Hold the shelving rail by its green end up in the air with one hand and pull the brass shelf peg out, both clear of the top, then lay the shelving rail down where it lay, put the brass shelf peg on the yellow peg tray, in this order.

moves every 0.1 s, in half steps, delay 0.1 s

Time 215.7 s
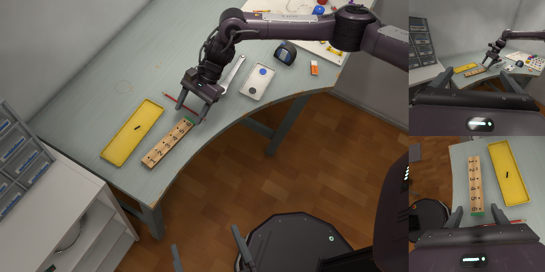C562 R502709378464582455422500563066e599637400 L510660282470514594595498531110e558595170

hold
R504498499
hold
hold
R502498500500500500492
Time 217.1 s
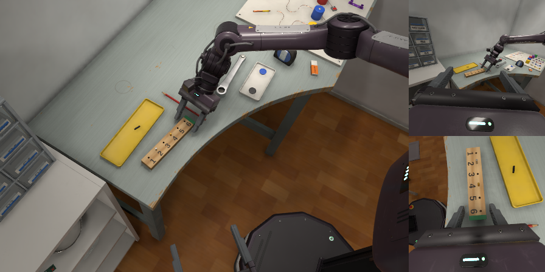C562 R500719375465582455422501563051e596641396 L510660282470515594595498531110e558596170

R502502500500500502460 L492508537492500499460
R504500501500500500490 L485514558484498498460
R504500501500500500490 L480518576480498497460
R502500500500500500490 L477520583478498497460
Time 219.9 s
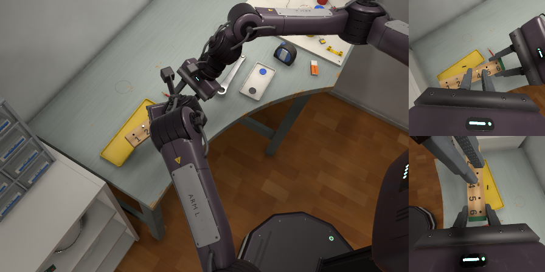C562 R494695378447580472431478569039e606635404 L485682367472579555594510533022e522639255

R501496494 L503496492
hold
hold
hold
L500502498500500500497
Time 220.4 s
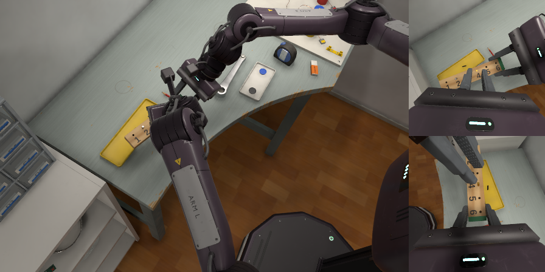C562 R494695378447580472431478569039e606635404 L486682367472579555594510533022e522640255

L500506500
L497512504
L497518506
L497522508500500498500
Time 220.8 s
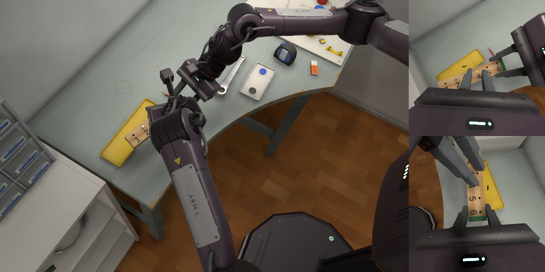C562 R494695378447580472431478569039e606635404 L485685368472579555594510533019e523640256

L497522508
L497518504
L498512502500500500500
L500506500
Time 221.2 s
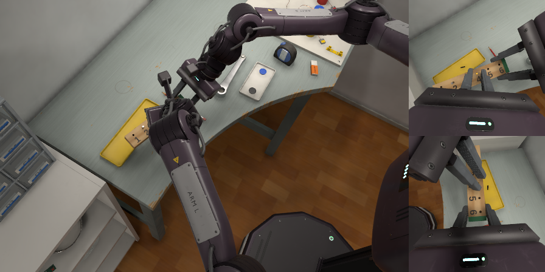C562 R494695378447580472431478569039e606635404 L484690370473579555594509533019e523641258

hold
L502500498
L502498498500500500481
hold
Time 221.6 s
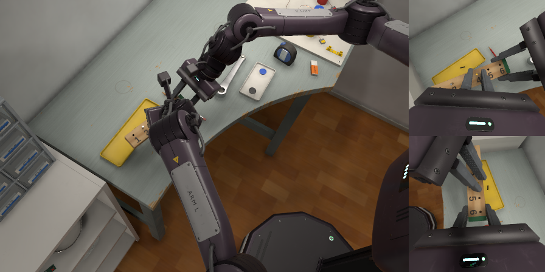C562 R494695378447580472431478569039e606635404 L484690370473579555594509533019e523641258

hold
hold
hold
hold
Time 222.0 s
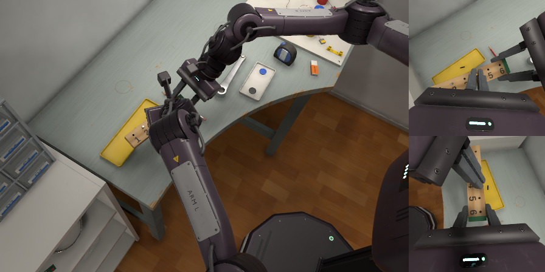C562 R494695378447580472431478569039e606635404 L484690370473579555594509533004e523640258

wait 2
L503496496
hold
L503492496
L503488496
L505484495
L505482495
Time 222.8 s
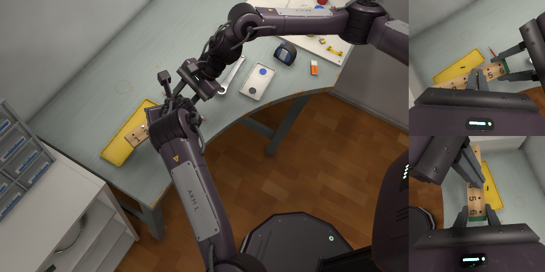C562 R494695378446580472431478569039e606635404 L484689370473579555594509533004e523640258

R502504498 L503480494
R503506496 L497482491502498500500
R507522495495496495500 L484488487504492501500
R513542492489492490500 L466494483506484501500
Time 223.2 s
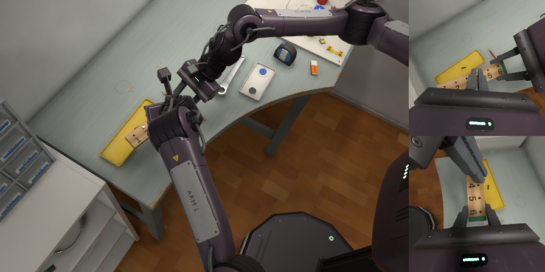C562 R495698378449581471430481569039e605636403 L483685369471578555593509536004e523639257

R520564487486490486500 L444502479510476502500
R526578488485488481500 L431510475514470502500
R522570489486490484500 L427524473516468502500
R515552492491494491500 L429540473516470504500
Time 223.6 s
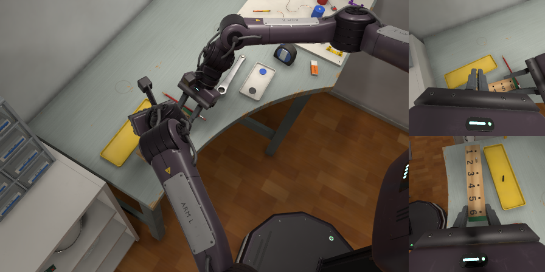C562 R499713376461582458423497564039e599639399 L468688364459573555583505555004e523642253

R509534493495496495500 L439558476514472504500
R507522497 L448572480514474504500
R502514498 L462570486512478504500
R503508496 L472554488508482503500
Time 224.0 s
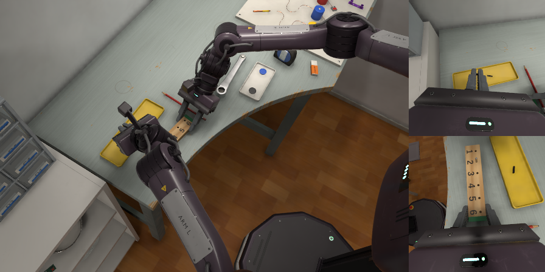C562 R500720375464582455422500563039e596640396 L455704360446567552570501572004e526647253

R503502496 L485532492504490501500
L495514495502496500500
hold
hold
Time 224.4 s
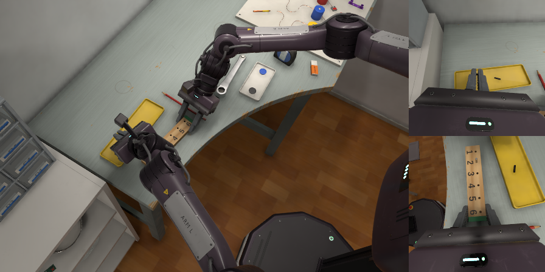C562 R500720375464582455422500563039e596640396 L453708359444566551567500574004e527648255

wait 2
R502502498500500500518 L502500498
L502504498
L500508498
L501512496
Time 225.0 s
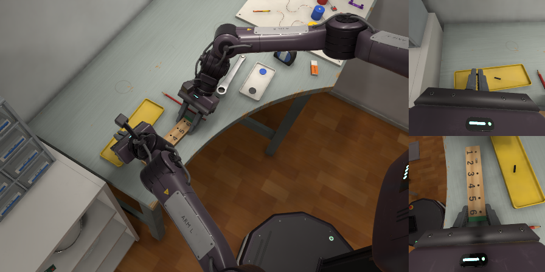C562 R500720375464582455422500563039e596640396 L453709360444566551567500574004e527648256

L503516496
R503498496 L504518499
L504516499
L503516496
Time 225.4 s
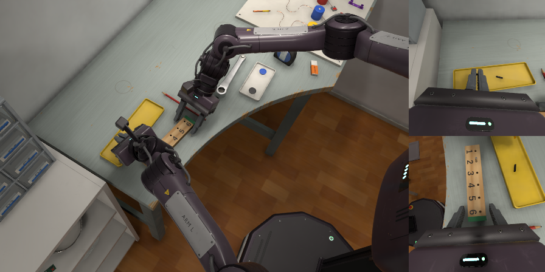C562 R500720375464582455422500563057e596641396 L453712360444566551567500574004e528649257

L501514496
L501512496
L503506496
L503502496
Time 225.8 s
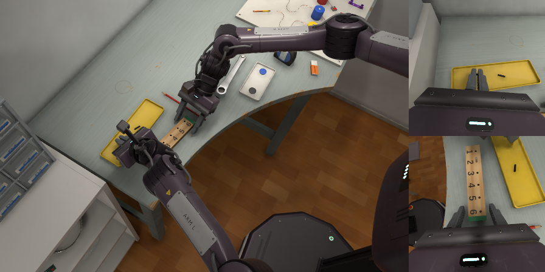C562 R500720375464582455422500563057e596641396 L453716360444566551567500574004e529650259

hold
hold
hold
R502492498 L503498496500500500516
R504486501
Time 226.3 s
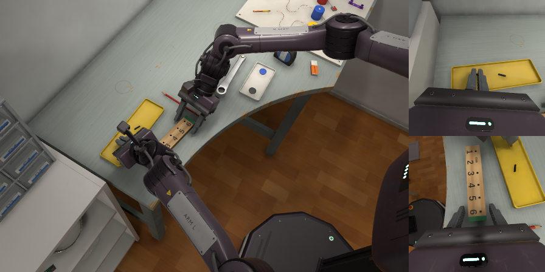C562 R500720375464582455422500563057e596640396 L453716359444566551567500574004e529650259

R506474503
R510464503
R519454505
R530446505500500500540
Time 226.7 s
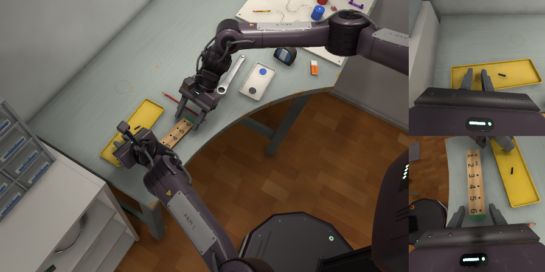C562 R502714376464582455422500563057e600638400 L453716359444566551567500574020e529650259

R542442506500500500540 L502496498
R550442506500500500540
R544454505500500500540
R530466503500500500527 L503496496
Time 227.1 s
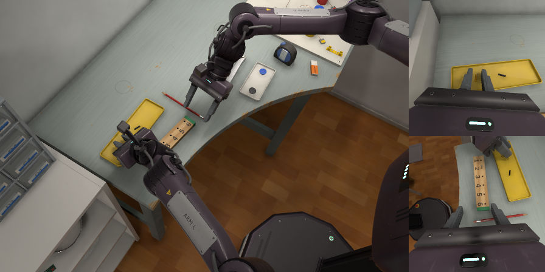C562 R511702378464582456422500563080e611635406 L453716360444566551567500574020e529650259

R516482498 L501494494
R507492497 L503488494
L505476493
L507464491
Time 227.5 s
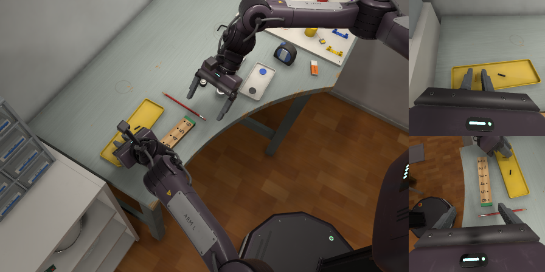C562 R513699379464582456422500563100e613634407 L454715359444566551567500574020e528650257

L514452486
L523442481502500500540e492504460
L531434472502500500540
L533432467500500500540
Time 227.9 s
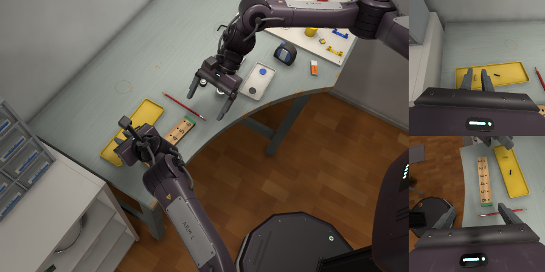C562 R514699379464582455422500563100e613634407 L457704356444565551567500574020e526650246

L529442472500500500540
L521460481500500500540
L512480490500500500540
L505492495500500500540
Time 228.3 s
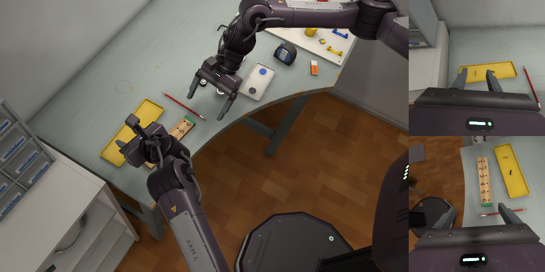C562 R513699379464582455422500563100e613634407 L463692351444565551567500574058e525650240

L502498498500500500540
hold
hold
hold
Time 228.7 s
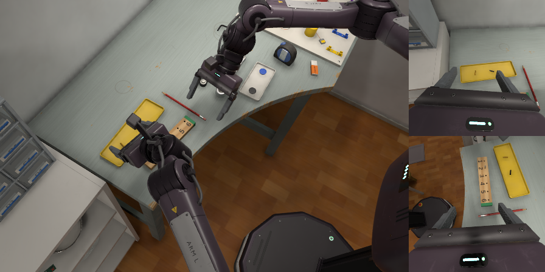C562 R513699379464582455422500563100e613634407 L463692351444565551567500574100e525650240

hold
hold
hold
hold
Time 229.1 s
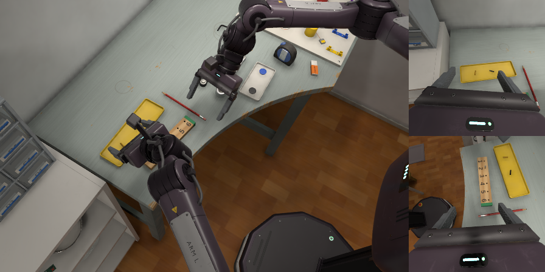C562 R513699379464582456422500563100e613634407 L463692351444565551567500574100e525650240

hold
hold
hold
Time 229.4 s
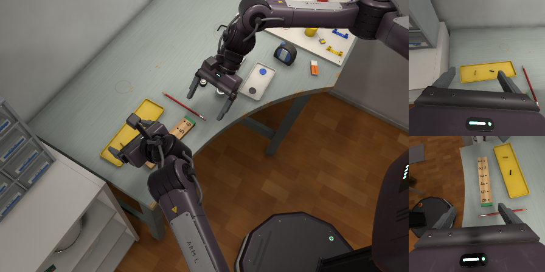C562 R513699379464582456422500563100e613634407 L463692351444565551567500574100e525650240

L501498496
done
